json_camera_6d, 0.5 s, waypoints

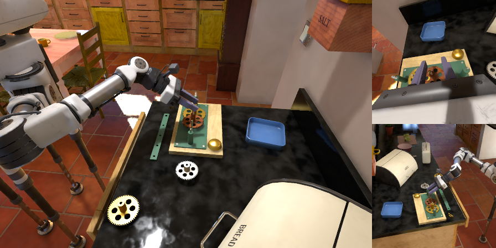R 29 -70 713, 83 45 34, -5 65 -76, 36. Base. Camera 546, 0 -76 -65
{"arm": {"position": [0.029, -0.070, 0.713], "rotation": [0.560, -0.612, -0.558, -0.045, 0.650, -0.759], "gripper": 0.036}, "base": [0.000, 0.000, 0.000]}

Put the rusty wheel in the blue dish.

{"arm": {"position": [0.025, -0.076, 0.731], "rotation": [0.562, -0.623, -0.545, -0.016, 0.650, -0.759], "gripper": 0.036}, "base": [0.000, 0.000, 0.000]}
